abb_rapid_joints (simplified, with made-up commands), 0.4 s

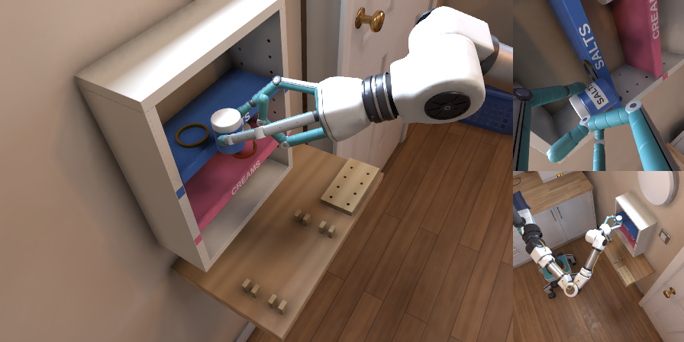R joints 50 69 -26 115 -110 49 75, 664 -225 374, 84 39 -38, -53 71 -46, 56, tips 0 -27 200, -38 -22 123, -27 17 200. Torso joints 295. Base. Camera 326 82 759, 49 -49 -72, -77 -62 -10
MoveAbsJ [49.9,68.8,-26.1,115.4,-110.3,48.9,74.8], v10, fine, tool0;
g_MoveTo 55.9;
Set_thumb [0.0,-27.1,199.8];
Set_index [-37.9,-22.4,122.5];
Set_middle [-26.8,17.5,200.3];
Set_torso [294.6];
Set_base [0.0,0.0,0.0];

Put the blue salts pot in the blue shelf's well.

MoveAbsJ [56.4,58.8,-29.4,105.4,-112.8,52.5,69.1], v150, fine, tool0;
g_MoveTo 41.4;
Set_thumb [0.0,-19.6,198.2];
Set_index [-37.8,-22.4,122.5];
Set_middle [-20.2,8.2,198.3];
Set_base [0.1,-0.1,0.0];
